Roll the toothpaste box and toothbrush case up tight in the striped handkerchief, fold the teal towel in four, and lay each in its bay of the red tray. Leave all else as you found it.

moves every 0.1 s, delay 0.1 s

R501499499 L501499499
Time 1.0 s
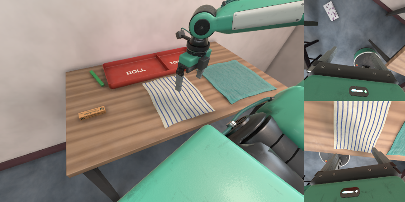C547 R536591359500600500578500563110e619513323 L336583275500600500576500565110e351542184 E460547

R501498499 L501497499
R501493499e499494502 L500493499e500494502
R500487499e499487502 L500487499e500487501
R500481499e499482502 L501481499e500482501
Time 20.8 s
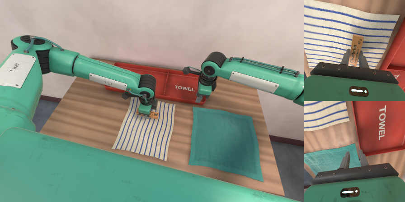C556 R556646353499600500524500597029e627575293 L496663339500600500523500597027e409575343 E514555

L506511497
L502505498
L500503499500500500518
hold
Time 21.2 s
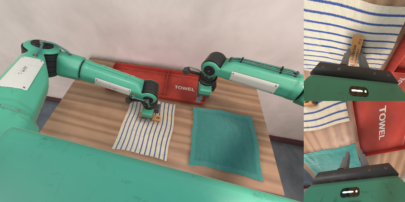C556 R556646353499600500524500597029e627575293 L497667338500600500523500597030e411578343 E514555

L500501499
L500500499
hold
hold
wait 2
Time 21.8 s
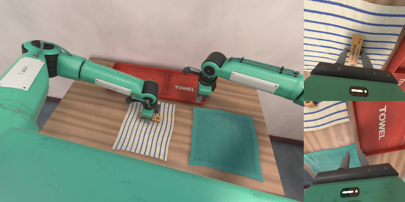C556 R556646353499600500524500597029e627575293 L498667338500600500523500597045e411578343 E514555

hold
hold
L499500499
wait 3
L500493499
L499485500500501500500
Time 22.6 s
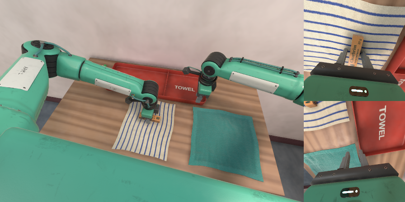C556 R556646353499600500524500597029e627575293 L497667338500600500523500597045e411578343 E514555

L496474504500503500500
L491466509500506500500
L480466521500509500500
L470472532500512500500
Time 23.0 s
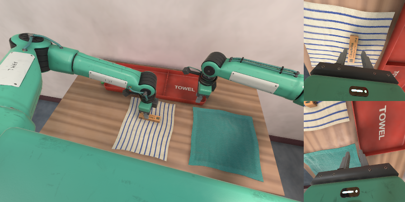C556 R556646353499600500524500597029e627575293 L493654343500600500531500595045e405570342 E514555

L465482538500518500500
L463491540500523500500
L461497542500523500500e476489489
L460499543500521500503e480490490
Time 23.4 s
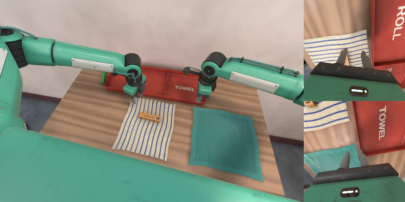C556 R556646353499600500524500597029e627575293 L479649358500600500555500584045e395564339 E514555

L460499544500520500500
L459499545501520501500
L460499544501520501500
L459498545500520500500
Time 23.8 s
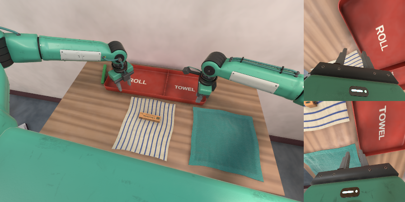C556 R556646353499600500524500597029e627575293 L460649380500600500579500561048e386561333 E514555

L459499545500520500500
L460499544501520500500
L460499544501521500500
L461500543501522501500
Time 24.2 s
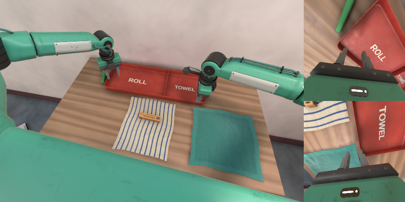C556 R556646353499600500524500597029e627575293 L442649399501600500594499535048e384562332 E514555

L465504538500520501500
L470508534500516500500
L477516526501510500500
L483523519501505501500e520514510
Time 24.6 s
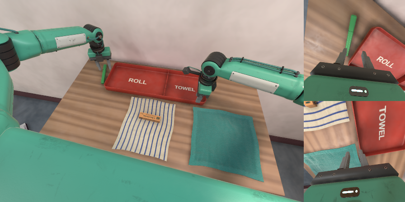C556 R556646353500600500524500597029e627575293 L429652413501600500599499514048e388565334 E514555

L490521511501502501500
L496514505501502500500
L499506500
hold
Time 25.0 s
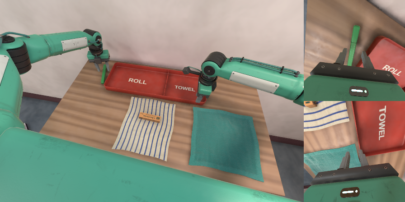C556 R556646353500600500524500597029e627575293 L425660418501600500600499510048e393570336 E514555

L501499499
L501499499
hold
L499502498500500501500
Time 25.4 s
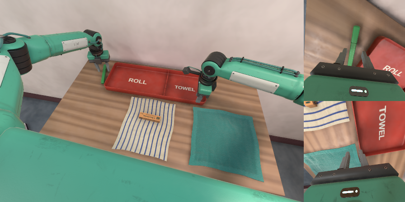C556 R556646353500600500524500597029e627575293 L425660418500600500600500510048e393570337 E514555

L497505497500500501494
L497511497
L497514497500499500491
L499511498
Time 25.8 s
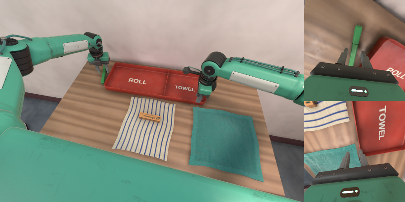C556 R556646353500600500524500597029e627575293 L424664417500600500600500510038e393571337 E514555

L499506499
L500502499
L501501498500500500478
hold
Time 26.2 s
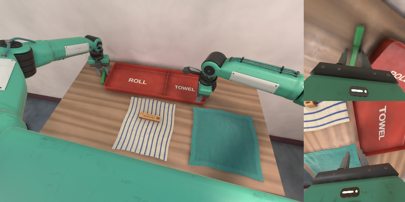C556 R556646353500600500524500597029e627575293 L423667417500600500599500510028e394574337 E514555

L501500499
hold
L500500499500500500496
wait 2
L500494499500500501505
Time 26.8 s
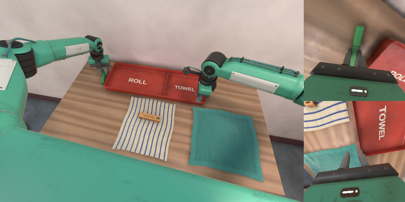C556 R556646353499600500524500597029e627575293 L423668417500600500599500510019e395574337 E514555

L500486499
L502473498
L505464494500499500500
L514468483500494500500
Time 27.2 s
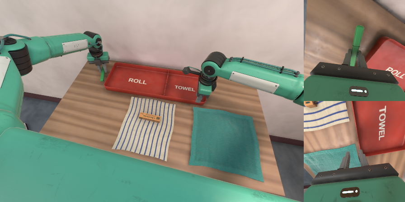C556 R556646353500600500524500597029e627575293 L424660417499600500599501511019e393571336 E514555

L524479471500488500500
L533490460500483500500
L539496455500481500500e492492496
L541498452500480499500e496495498
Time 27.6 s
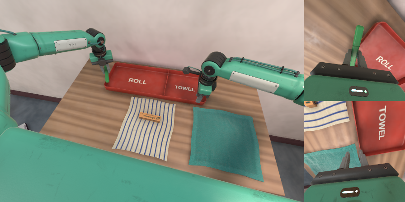C556 R556646353500600500524500597029e627575293 L437652402499600501594501533019e385563332 E514555

L542498451499480499500e500497500
L541498451499480500500
L541499451500479500500
L541498452500479500500
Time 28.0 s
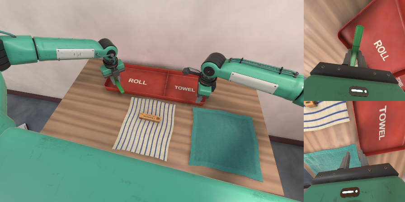C556 R556647353499600500524500597029e627575293 L455653381499600500580501560019e384563332 E514555

L541498451500479500500
L541498452500480500500e515502510
L541498452500480500500e519503512
L542498452500479500500e523507513
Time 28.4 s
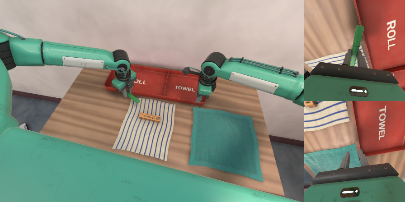C556 R556646353500600500524500597029e627575293 L473652361499600500559500581019e390563336 E514555

L541498452500478500500e528509514
L537499456500476500500
L534501459500476500500
L530505464500484499500
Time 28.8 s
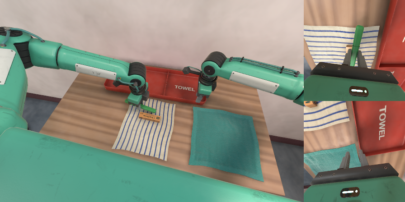C556 R556646353499600500524500597029e627575293 L487652344499600500533500595019e398566340 E514555

L526509468
L516512480
L507512490
L502507496
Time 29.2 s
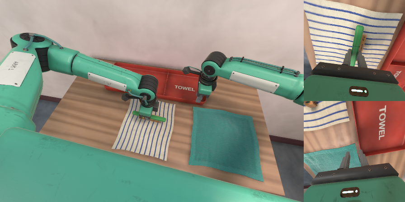C556 R556646353499600500524500597029e627575293 L496657333499600500523500597019e409573343 E514555

hold
L500499500500500500500
hold
hold
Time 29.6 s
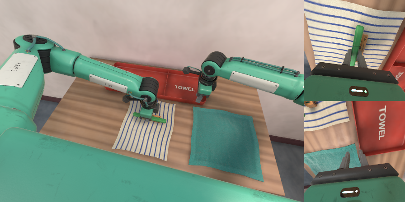C556 R556646353499600500524500597029e627575293 L497658333500600500523500597019e409574343 E514555

L500500503
L500501507
L501504511
L502506512
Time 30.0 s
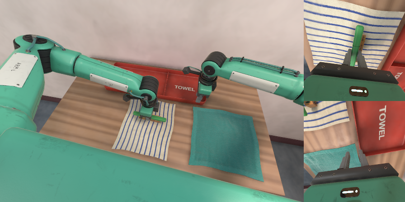C556 R556646353499600500524500597029e627575293 L497659336500600500523500597019e409574343 E514555

L502506508
L500505502
L499504500
L499502499500500500518
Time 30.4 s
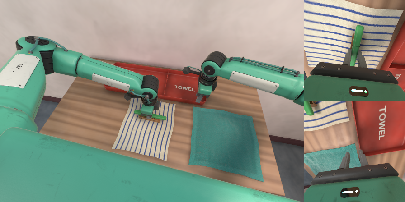C556 R556646353499600500524500597029e627575293 L497661338500600500523500597019e410575343 E514555

L500501499
hold
L500500499
hold
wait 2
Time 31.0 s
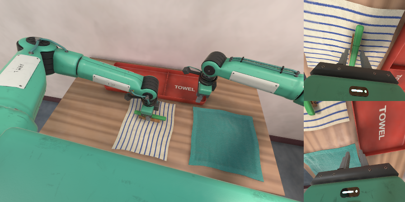C556 R556646353499600500524500597029e627575293 L497662338500600500523500597037e410575343 E514555

L500493499e500495501
R499500499 L499485501e499488502
R494501500 L495477508
R487503502 L489474518500500500495
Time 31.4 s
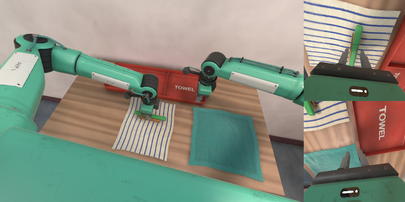C556 R555647354499600500524500597029e626575294 L496657340500600500524500597037e409571344 E514555

R476506505 L481482534
R465510508 L474494548500500500497
R461514509 L473504549
R463517508 L476508543
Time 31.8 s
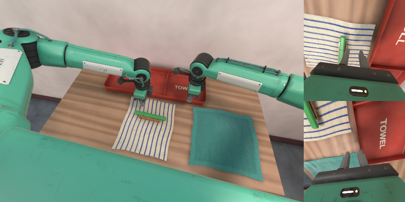C556 R542651357500600500524500597029e616579301 L487653358500600499524501597030e401567341 E514555

R471519506e471510515 L482512532
R479521504 L487516523
R485523503501499500500 L491522515
R489525502 L493525511
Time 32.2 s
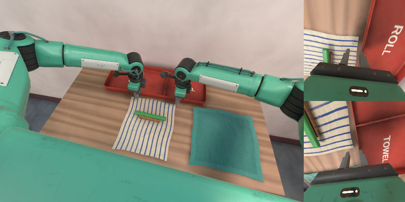C556 R532659359500600500524500597029e606584306 L481659369500600500524500597029e399570340 E514555

R490526501 L494528508
R490530500 L495532507
R493531498 L498522508
R500502503500500500500 L500502503
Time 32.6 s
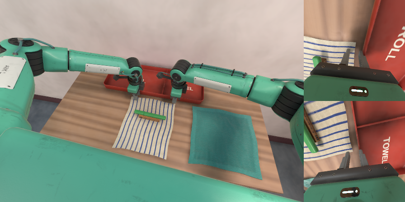C555 R530660363501600505524495597029e604585309 L479667374500600501524500597028e401574342 E514555

hold
R499502502
hold
hold
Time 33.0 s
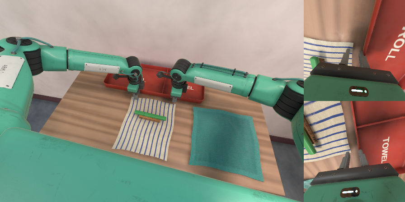C556 R530659363502600506524494597030e604584307 L479666373500600501524499597030e400573340 E514555

L499502496
R499499496498500501500 L499500496
R499497494497499501500 L499497495499500501497
R498496490496499501500 L499497491
R497497487496499501500 L499498489499500500500
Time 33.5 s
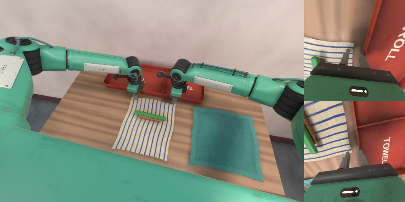C556 R530659361501600503524497597029e604584306 L479665371499600500524500597027e400573339 E514555

R497501488497500501500 L499500490
R499507492498500501500 L500503493
R500513496 L501505496
R500517498 L501504498
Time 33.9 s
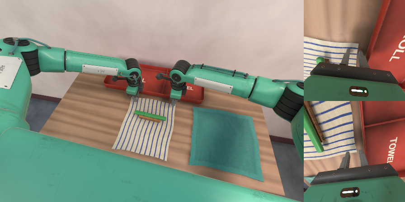C556 R529660357500600499524501597029e605585306 L478666368500600499524501597027e399573339 E514555

R500517498 L500503499
R500514499 L500502499
R500508499
hold
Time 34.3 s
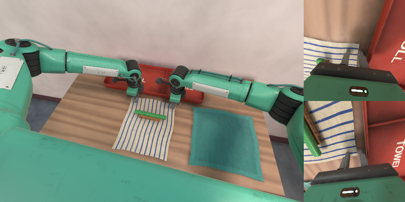C556 R529668357500600499524501597029e603590305 L478668368500600499524501597027e399574339 E514555

hold
hold
R501500500 L500502500
R502501502501500500500 L500502502
R502502502 L501502502501500500500
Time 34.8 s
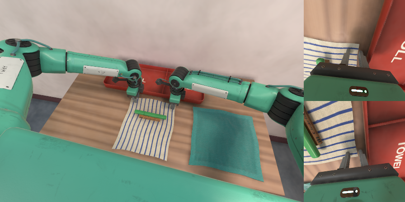C556 R529668357499600499523501597029e603590305 L478668369500600499524501597028e399574339 E514555

R502503501501500499500
L500502500
hold
R501502499501500500492 L500502499501500500494
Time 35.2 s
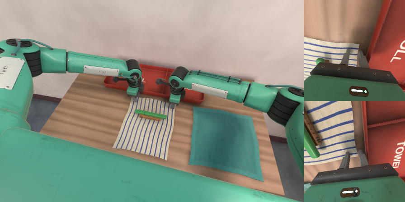C556 R529668358500600499523500597030e603590305 L479668369500600499524501597028e400574340 E514555

R501502497 L499502497
R500502496500500500493 L499502496500500500490
R500502495 L499502495
R500502495500500500493 L499501495500500500496
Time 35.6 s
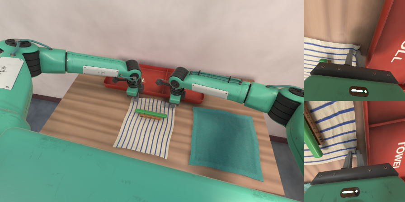C556 R529668357500600499523500597015e603590305 L478668368500600499524501597012e399574339 E514555

R500503494 L498502494
R500503494501500500495 L498502494
R499502493 L499502494
L499502495
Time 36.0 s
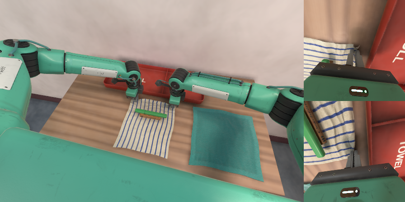C556 R528668355500600501523500597002e604590304 L478668366500600500524500597007e398574339 E514555

hold
hold
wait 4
R501497497502500499500 L499497497503499500500
R500491496504500499500 L499492497505499499500
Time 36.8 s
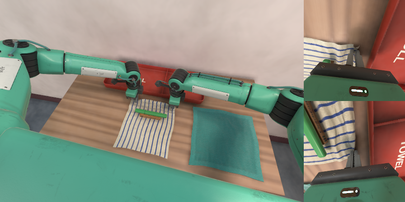C556 R528668355500600501523499597002e604590304 L478667366500600500524500597007e397574338 E514555

R500487497505500499500 L500488497506500499500
R500487497505500499500 L500487498506500499495
R501492498
L501497499
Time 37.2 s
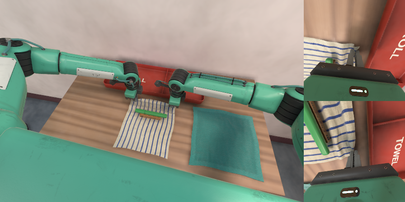C556 R528664354502600508523492597002e606588304 L477663365502600508523492597002e394572337 E514555

R500499500
hold
R500499499501500500500
hold
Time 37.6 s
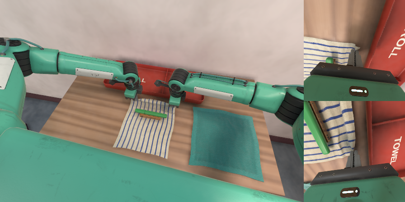C556 R528663354502600508523492597002e606587304 L477663365502600508523492597002e394572337 E514555

hold
hold
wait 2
L501500498
hold
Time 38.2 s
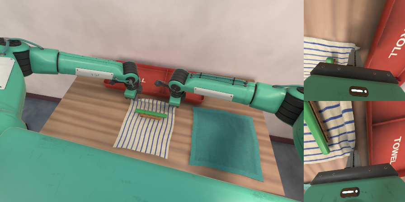C556 R528663354502600508523492597002e606588304 L477663365502600508523492597002e394572337 E514555

hold
hold
R500494498501500500500 L501494500502500499500
R500488497503500499500 L501487499503500499500
R499478492506500498500 L499477495506501498500
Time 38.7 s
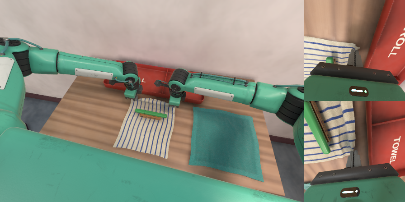C556 R528662353502600509523491597002e607587304 L478662365502599510523490597002e394572337 E514555

R497472485509500498500 L497471488509501498500
R495473476512500497500e510486499 L495472478512500497500
R493478468513500497500 L493478468513500497500
R491487463513500497500 L492487463514500497500
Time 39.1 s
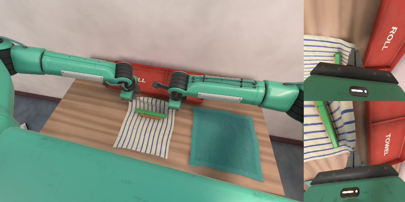C556 R526651345507596526522473594002e611582304 L475651357507596527523473593002e384568332 E514555

R491496461514500497500 L491496462514500497500e484508487
R492509464513500497500 L492508465513500497500e489515489
R493518469512500497500 L493518469513500497500e493522490
R496524479509500498500 L496524479510500497500
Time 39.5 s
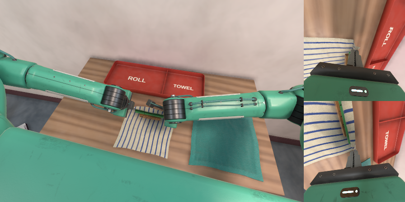C556 R522653330511589545521454586002e608587304 L472653342511588545521453586002e379574327 E514555

R498525490506500499500 L499524490506500498500
R500521497503500499500 L501520498503500499500
R502513501501500499520 L502513501501500500520
R502506501500500500500 L501506501
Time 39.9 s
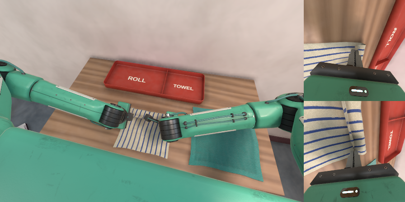C556 R522662328513586550520448583007e606593302 L472662340512586550520448583004e380581325 E514555

R501502499 L500502500
hold
hold
hold
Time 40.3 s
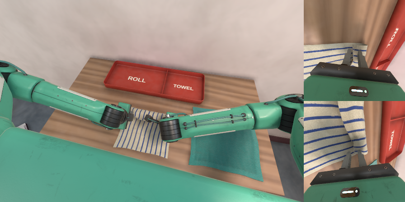C556 R522663328512586550520449583022e606594302 L472663340512586550520448583022e380581325 E514555

hold
hold
hold
hold
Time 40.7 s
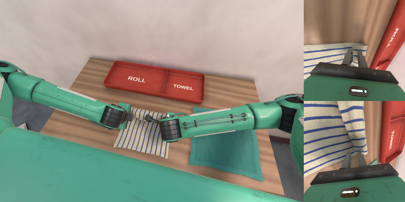C556 R522663328512586550520449583022e606594302 L472663340512586550520448583022e380581325 E514555

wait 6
R499495495498500501500e501495502 L500495494498500501500
R498491489494500502503 L498490488494500502503
R496487479490500503503 L496486478490500503503
R494486468486500503505 L493486467486500503505e495485501
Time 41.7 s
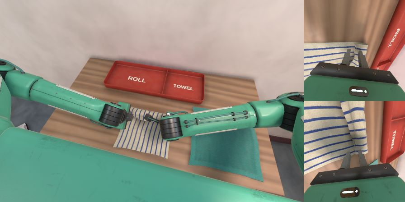C556 R521660323510590542521456587025e607592302 L470660335510590543521456587025e379579325 E514555

R490491454483500504500 L491491454482500504500
R488498445480499505506 L488497444480499505506
R489504447480499505500 L488503445480499505500
R491507454482500504500 L490507452482499505500
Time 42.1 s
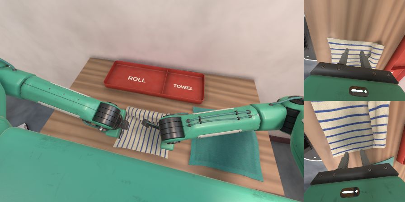C556 R516658303503599516522483596036e607596300 L466658315504598517522482596036e377577325 E514555

R493513465487500503500e498513494 L493512463486500504500e504506501
R496517476492499502500 L495517474491500502500e503508500
R498517485495499501500 L497517485495500501500e503508500
R499514491496500501500 L498514491497500501500
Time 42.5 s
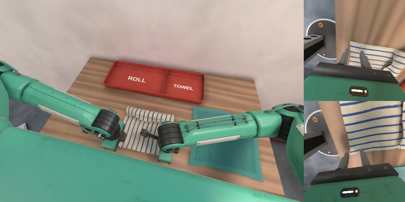C556 R514665292500600502522498598036e606602297 L463665303501600502522498597036e378580324 E514555

R500507496 L500507496
hold
hold
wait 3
R500501498 L500500498499499500500
